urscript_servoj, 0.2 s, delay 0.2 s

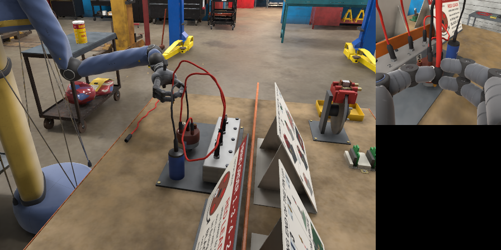R joints 13 -5 24 96 76 -14 71, 576 -724 195, -8 -94 -32, -100 8 1, 5, tips 0 -16 158, 15 12 160, -15 12 160. Torso joints 946. Base. Camera 172 -1796 686, 35 80 -48, 91 -41 -1
servoj([0.2257, -0.0801, 0.4251, 1.6760, 1.3209, -0.2435, 1.2411])
rq_move(246)
set_thumb([0.000, -0.016, 0.158])
set_index([0.015, 0.012, 0.160])
set_middle([-0.015, 0.012, 0.160])
set_torso([0.946])
set_base([0.000, 0.000, 0.0000])

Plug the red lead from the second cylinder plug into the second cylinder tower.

servoj([0.4600, -0.0885, 0.6936, 1.3860, 1.2034, 0.0264, 1.2251])
rq_move(255)
set_thumb([0.000, -0.001, 0.149])
set_index([0.015, -0.001, 0.152])
set_middle([-0.015, -0.002, 0.152])
set_base([0.000, 0.000, -0.0002])
